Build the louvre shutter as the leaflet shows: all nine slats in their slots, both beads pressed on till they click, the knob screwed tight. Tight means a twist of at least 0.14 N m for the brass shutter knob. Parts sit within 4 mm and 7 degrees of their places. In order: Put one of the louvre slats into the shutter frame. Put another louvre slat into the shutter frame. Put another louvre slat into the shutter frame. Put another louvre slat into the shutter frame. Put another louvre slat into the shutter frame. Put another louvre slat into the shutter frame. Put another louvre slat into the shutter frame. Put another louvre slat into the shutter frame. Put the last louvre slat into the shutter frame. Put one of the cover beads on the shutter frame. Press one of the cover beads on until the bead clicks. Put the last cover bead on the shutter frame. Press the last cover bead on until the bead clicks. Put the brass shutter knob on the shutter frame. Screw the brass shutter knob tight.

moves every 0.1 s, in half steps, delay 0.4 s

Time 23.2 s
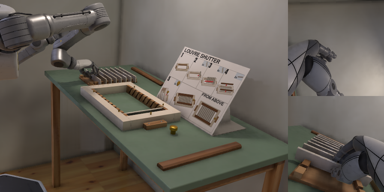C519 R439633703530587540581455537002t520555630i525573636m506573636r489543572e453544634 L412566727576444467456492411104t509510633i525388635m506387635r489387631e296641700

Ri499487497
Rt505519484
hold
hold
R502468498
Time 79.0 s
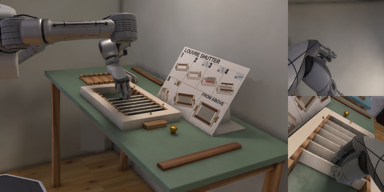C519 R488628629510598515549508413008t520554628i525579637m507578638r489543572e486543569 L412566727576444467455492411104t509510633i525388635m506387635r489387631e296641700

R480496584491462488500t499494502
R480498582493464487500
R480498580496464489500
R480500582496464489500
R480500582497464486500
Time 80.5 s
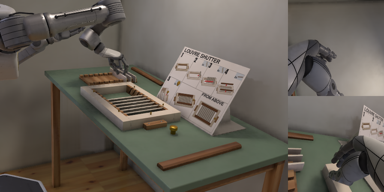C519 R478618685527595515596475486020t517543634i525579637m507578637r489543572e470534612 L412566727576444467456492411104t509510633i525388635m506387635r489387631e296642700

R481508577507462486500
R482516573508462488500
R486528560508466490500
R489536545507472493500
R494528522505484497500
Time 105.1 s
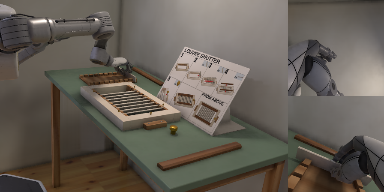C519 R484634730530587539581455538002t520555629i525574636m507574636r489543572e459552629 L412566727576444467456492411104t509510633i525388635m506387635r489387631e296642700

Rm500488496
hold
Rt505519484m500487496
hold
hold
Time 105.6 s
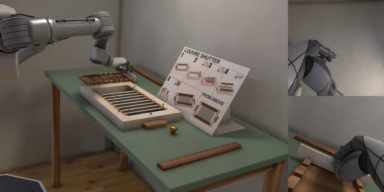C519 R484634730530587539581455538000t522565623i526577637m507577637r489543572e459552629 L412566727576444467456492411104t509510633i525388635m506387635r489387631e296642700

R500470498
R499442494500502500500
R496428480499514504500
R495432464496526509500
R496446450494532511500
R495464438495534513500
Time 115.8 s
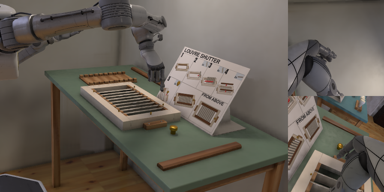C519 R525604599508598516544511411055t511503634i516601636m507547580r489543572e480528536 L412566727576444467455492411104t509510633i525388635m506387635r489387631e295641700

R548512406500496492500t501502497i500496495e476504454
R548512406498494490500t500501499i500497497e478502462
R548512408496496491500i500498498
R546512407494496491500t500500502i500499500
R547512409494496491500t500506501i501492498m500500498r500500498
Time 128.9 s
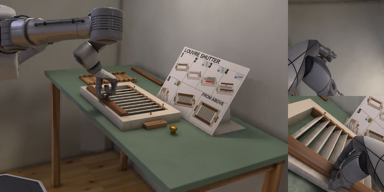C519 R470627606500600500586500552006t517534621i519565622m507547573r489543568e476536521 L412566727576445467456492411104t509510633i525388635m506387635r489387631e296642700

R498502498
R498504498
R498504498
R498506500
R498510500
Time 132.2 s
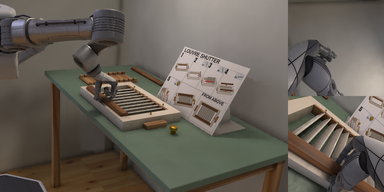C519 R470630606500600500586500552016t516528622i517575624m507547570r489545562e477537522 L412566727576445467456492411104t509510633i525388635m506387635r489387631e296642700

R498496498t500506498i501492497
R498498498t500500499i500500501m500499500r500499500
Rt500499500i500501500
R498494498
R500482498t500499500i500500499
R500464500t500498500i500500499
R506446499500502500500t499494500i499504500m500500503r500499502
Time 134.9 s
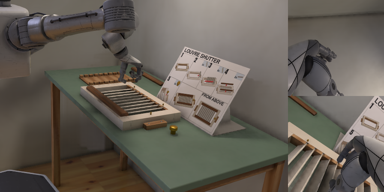C519 R497614634500600500586500551028t515520622i516582623m507547580r489544571e487529541 L407566748579445475465492407104t509510633i525388635m506387635r489387631e294642710

hold
hold
hold
hold
hold
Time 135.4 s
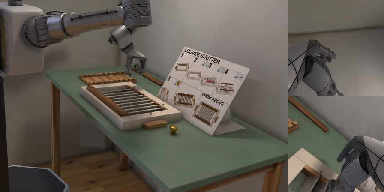C519 R500613658500600500581500558028t515520622i516582623m507547580r489544571e498529563 L401566764581444482473492404104t509510633i525388635m506387635r489387631e292642716

hold
hold
hold
hold
R502500528500500502500
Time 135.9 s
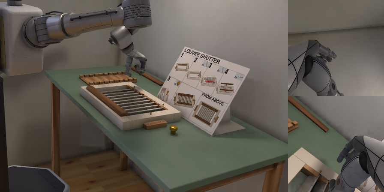C519 R500614657500600500581500558028t515520622i516582623m507547580r489544571e498529564 L402566764581444482473492404104t509510633i525388635m506387635r489387631e292642716

R504500558503502504500
R508500588503502505500
R511500602503504505500
R510500608505504505500
R509500611507504505500
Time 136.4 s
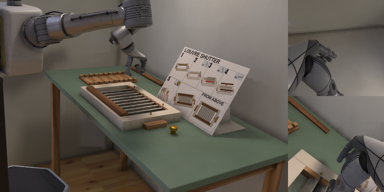C519 R500614661499600501581500558028t515520622i516582623m507547580r489544571e499529565 L401566763581444482473492404104t509510633i525388635m506387635r489387631e292642716

R509500611507504507500e510514600
R511500612507504507500
R511500612509504504500
R511502612511504502500
R510502610511504502500
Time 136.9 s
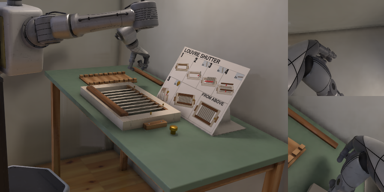C519 R503614689493600504583504555028t515520622i516582623m507547580r489544571e505533590 L402566764581444482473492404104t509510633i525388635m506387635r489387631e292642716

R510500610511504502500
R512500610510504500500
R512502610510502500500
R510508608512502500500
R510514600512502500500
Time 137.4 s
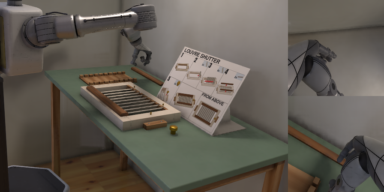C519 R506615719489599510585504552028t515520622i516582623m507547580r489544571e505538615 L402566764581444482473492404104t509510633i525388635m506387635r489387631e293642716

R508526578510502498500
R507534554508502498500
R504524528508502498500
hold
hold
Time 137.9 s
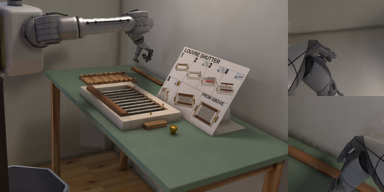C519 R508618747487598518586502551028t515520622i516582623m507547580r489544571e498547638 L401566764581444482473492404104t509510633i525388635m506387635r489387631e293642716

hold
hold
hold
R502498498
hold
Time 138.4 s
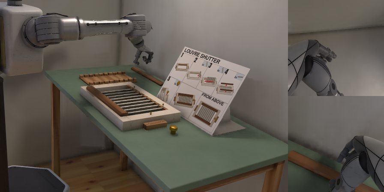C519 R509622753488597521587500550028t515520622i516582623m507547580r489544571e495551644 L401566764581444482473492404104t509510633i525388635m506387635r489387631e292642716

R501498496
hold
hold
R500498498
R512514491
R536542478
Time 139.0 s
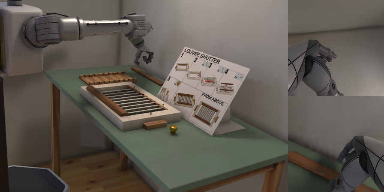C519 R509622753488597521587500550028t515520622i516582623m507547580r489544571e496551644 L401566764581444482473492404104t509510633i525388635m506387635r489387631e292642716

R545558472
R534558479
R516548489
R503540495
R499532496
R500524498
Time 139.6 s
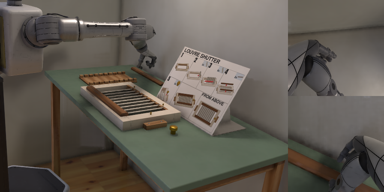C519 R515630750488597521587500550028t515520622i516582623m507547580r489544571e497556642 L401566764581444482473492404104t509510633i525388635m506387635r489387631e292642716

R500512498
R499504496
hold
Ri500500501
Rt500499501
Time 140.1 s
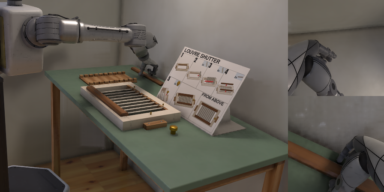C519 R517640749488597521587500550028t515520622i516582623m507547580r489544571e496562642 L401566764581444482473492404104t509510633i525388635m506387635r489387631e292642716

Rt500503501i500497501
Rt501504500i501495500
Rt501504500
Rt501504500i501495500
Rt500504500i500495500
hold
Rt501504500i500501500
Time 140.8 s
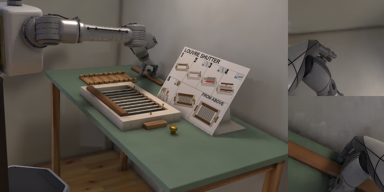C519 R517640749488597521587500550024t515522622i517579623m507547580r489544571e496563642 L401566764581444482473492404104t509510633i525388635m506387635r489387631e292642716

Rt500502500i500498499
Rt500507499i501492498m500500498r500500498
Rt500511498i502487496m500500496r500500497
R500492498t500512498i502487496r500500497
R500474498t501513497i502487496m500500497r500500497
R499448496t501511498i502489497m500500497r500500497
R498424492t500507499i501493499m500500497r500500497
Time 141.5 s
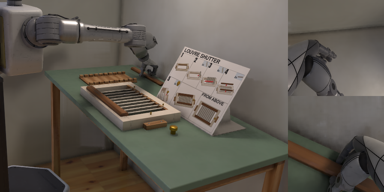C519 R517640749488597521587500550018t516526621i517575623m507547580r489544571e496563642 L401566764581444482473492404104t509510633i525388635m506387635r489387631e292642716

R494412479t500506499i501494499m500500497r500501497
R491408457t500508498i501492497m500500497r500501497
R488418433t500510497i501491496m500500497r500501497
R484434413t501511497i502489496m500500497r500501497
R481452400t501512497i502488496m500501497
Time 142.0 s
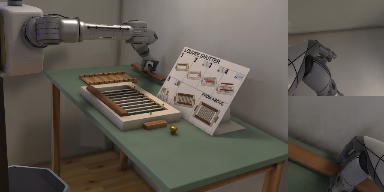C519 R517631748488597521587500550017t516527622i518574623m507547574r489544566e498557640 L401566764581444482473492404104t509510633i525388635m506387635r489387631e292642716

R482466391498498502500t501514496i502487495r500501499
R481476390t501514496m500501499r500501499
R481480390t501514497m500501499e507470407
R483482389t501514497
R485486389t501513497
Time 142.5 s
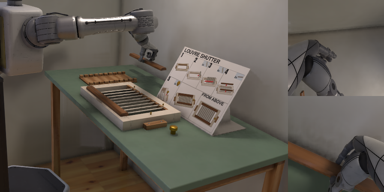C519 R514613731489597522587498550017t516527622i518573623m507547569r489545561e504543621 L401566764581444481473492404104t509510633i525388635m506387635r489387631e292642716

R491492387t501513496
R497496386t501513496
R501502387496498503500t501513496
R505506387t501513497
R511510387498498500500t501513497
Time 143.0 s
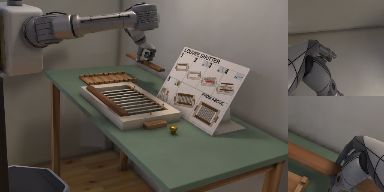C519 R510608702489597522586499550018t516527622i518573623m507549567r489546560e506535594 L401566764581444481473492404104t509510633i525388635m506387635r489387631e292642716

R516516389t501513497
R516516390t501513496
R519516392t501513496
R517518396t501513496
R517518403t500513497
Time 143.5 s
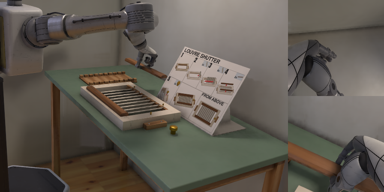C519 R511608673488597521586499551018t516527622i518573623m507549567r489546560e500533566 L402566764581445481473492404104t509510633i525388635m506387635r489387631e292642716

R514518418t500513497
R509518435500498500500t500513497
R506516458t501513496
R502506481t501514496i502488496
Rt501514496
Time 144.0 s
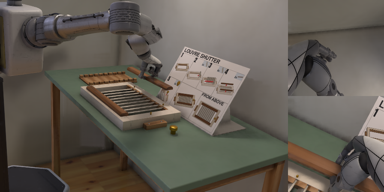C519 R517614645488597521586500552018t516527622i518573623m507549567r489546560e487532542 L402566764581445481473492404104t509510633i525388635m506387635r489387631e292642716

Rt500513497
Rt500513496
Rt500513496
Rt500513496
R495498503t500513497
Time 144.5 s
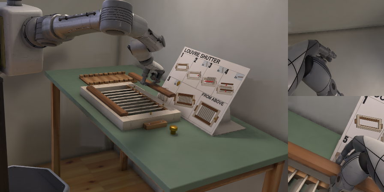C519 R518617636488597521585500552018t516527622i518573623m507549567r489546560e482531536 L402566764581445482473492404104t509510633i525388635m506387635r489387631e292642716

Rt500513497
Rt500513497
Rt500513496
Rt500513496
R498500498t500513496
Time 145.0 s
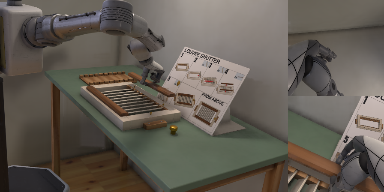C519 R518617636488597521585500552018t516527622i518573623m507549567r489546560e482531536 L402566764581445482473492404104t509510633i525388635m506387635r489387631e292642716

R493524495500502502500t500513497
R490548492501502504500t500513497
R493548493t500513497
R495536497t500513496
R498520498t500513496
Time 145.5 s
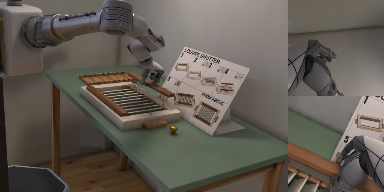C519 R518617636488597521585500552018t516527622i518573623m507549567r489546560e482531536 L402566764581445482473492404104t509510633i525388635m506387635r489387631e292642716

R498512498t500513496
R498508498t500513496
R496508501t500513497
Rt500513497
Rt500513497
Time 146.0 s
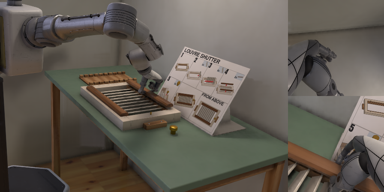C519 R517628635486597521586501552018t516527622i518573623m507549567r489546560e485534538 L402566764581445482473492404104t509510633i525388635m506387635r489387631e292642716

Rt500513496
Rt500513496
Rt500510498i502490497
Rt500503499i501497499
R498496500t500499500i500501500
R498494500
R498490500t500499500
R498482500t500499500i500501500
R496474499500500498500t499497500i499503500m500500501r500499501
R494474499488500492500i499504500m500499506r500498505
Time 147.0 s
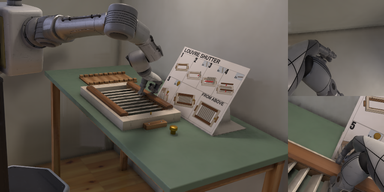C519 R517629635486597521586501551019t516526622i518575624m507549567r489546560e486534539 L402566763581445482473492404104t509510633i525388635m506387635r489387631e292642716

R494480499479498486500m500498508r500499506e510490518
R496488503483498487500i500501500m500498508r500499506
Rm500500506r500499506
R498498498m500500505r500499505
hold
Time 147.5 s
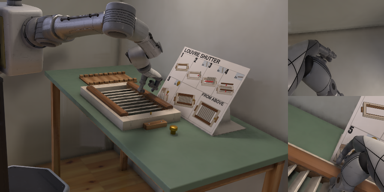C519 R516625635488598518586501552023t515524622i517578624m507548569r489545562e485533538 L402566763581444481473492404104t509510633i525388635m506387635r489387631e292642716

R498498500498500498500t500502500i500498500r500500502
R496498503486500493500t501505500i501495500
R496498503479500488500
R498498502484500491500t501504500i501495500
R498500500493500495500t500504500i500495500
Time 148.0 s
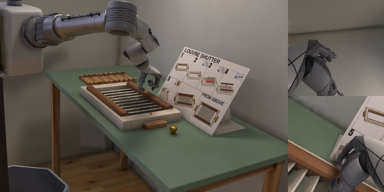C519 R517624635494599511585500552024t515523622i517579624m507547580r489544571e486532540 L402566764581445482473492404104t509510633i525388635m506387635r489387631e292642716

Rt500504500i500495500
R498502498t500504500i500495500
R498502498t501504500i501495500
R498502498t501504500i501495500
R498502498t501504500i501495500
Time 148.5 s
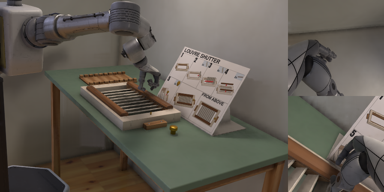C519 R517624635500600500585500552015t516528622i518572624m507547580r489544571e489532544 L402566764581444482473492404104t509510633i525388635m506387635r489387631e292642716

R498506500t500504500i500495500
R498508500t501504501i500496500
R498512500t501504501
R498516498t500501500i500499500
R496522499t500503499i501496499m499500500r500500499
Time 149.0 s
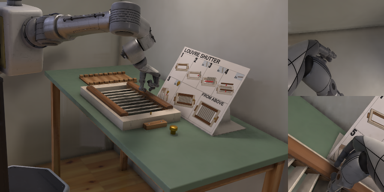C519 R517625634500600500585500552005t517535622i519564624m507547580r489544571e489533544 L402566764581445482473492404104t509510633i525388635m506387635r489387631e292642716

R496530499t501508497i502491497m500500497r500500497
R496534499t501513496i502487495
R498530498t501511497m500500496r500500497
Rt500510499m500500497r500500497
R500526500t500509500m500500497r500500497
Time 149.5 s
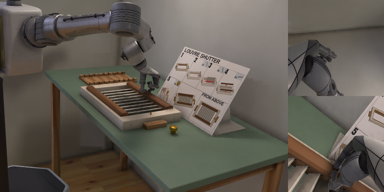C519 R517626635501600501585499552000t518538621i519561622m507547580r489544571e490533545 L401566764581444482473492404104t509510633i525388635m506387635r489387631e292642716

Rt500509500m500500497r500500497
Rt500509500m500500497r500501497
Rt500509500m500500497r500501497
R500524500t500509499i500496499
R500508500t499503501i499503502m500500501r500499501
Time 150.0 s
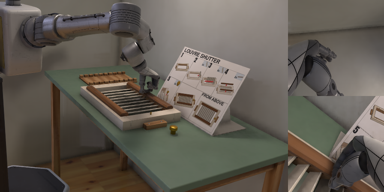C519 R516628634500600501585500552000t519541618i521553619m507547575r489544566e490534545 L401566763581444481473492404104t509510633i525388635m506387635r489387631e292642717

R500492500t497490503i497517505m500500505r500499505
R500486500t496481504i496526505r500499506
R498484500t497481503i497525503r500499506
R496486499i497520501m499500502r500500504
R496490499i499505500m499500504
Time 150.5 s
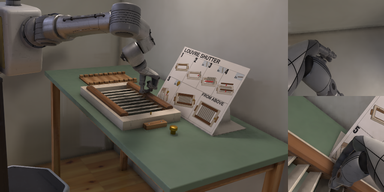C519 R516627634500600500585500552000t518541618i521553619m507547571r489544563e490534545 L401566764581444482473492404104t509510633i525388635m506387635r489387631e292642716

Ri500499500
R500498500
R500500500
R498502498
R498504498
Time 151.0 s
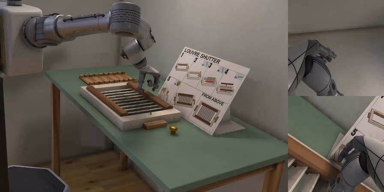C519 R516625635500600500585500552027t515522622i516583623m507547578r489543571e489533544 L402566764581444482473492404104t509510633i525388635m506387635r489387631e292642716

R498506500
R498510500
R498514498
R498516498
R498516500
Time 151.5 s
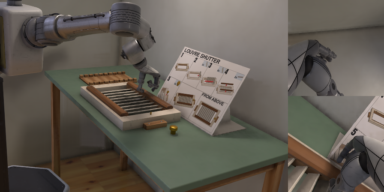C519 R517625635500600500585500552026t515522622i517580623m506547580r489544571e489533544 L402566764581444482473492404104t509510633i525388635m506387635r489387631e292642716

R498510500
hold
hold
hold
hold
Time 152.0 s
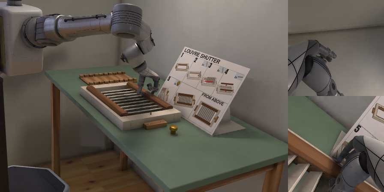C519 R517629635500600500585500552026t515522622i517580623m506547580r489544571e491535546 L402566764581445482473492404104t509510633i525388635m506387635r489387631e292642716

Rt500504500i500497500
Rt501505500i501495500
Rt501505500
Rt501505500i500500501
Rt500501499i500498499
Rt500506498i501493498m500500498r500500498
Rt501510497i502487496m501500496r500500497
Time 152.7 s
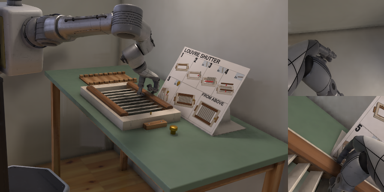C519 R517630635500600500585500552021t515525622i517577623m506547580r489544571e491535546 L402566764581445482473492404104t509510633i525388635m506387635r489387631e292642716

Rt500512497i502486495r500500497
Rt500513497i502486495m500500497r500500497
Rt500513497m500500497r500500497
Rt500512497m500500497r500500497
Rt500512497m500500497r500500497
Rt500512497m500500497r500501497
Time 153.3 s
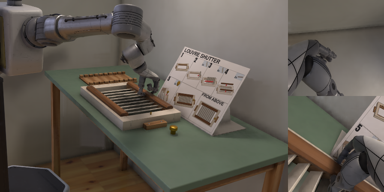C519 R517630635500600500585500552016t516529621i517575623m507547576r489544568e491535546 L402566764581445482473492404104t509510633i525388635m506387635r489387631e292642716

Rt500512497m500500497r500501497
R498494498t500512497m500500497
R498492498t500512497m500501497r500501498
R498490500t500512497i502486495
Rt500512497m500501499r500501499
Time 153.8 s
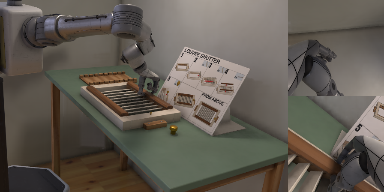C519 R517630635500600500585500552016t516529622i517575623m507547572r489544563e491535546 L402566764581445482473492404104t509510633i525388635m506387635r489387631e292642716

Rt500513496i502486495m500501499r500501499
R498498498t500513496
Rt500513496
Rt500507498i501493498
R498500498t500499500i500499500
